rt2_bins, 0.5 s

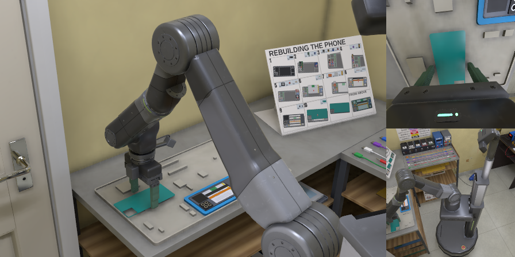R 563 188 27, 0 0 -100, -93 -37 0, 83. Base. Camera -556 429 866, 83 -28 -48, -32 -95 1

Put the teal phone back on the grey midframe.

0 128 127 125 129 129 128 89 128 128 128
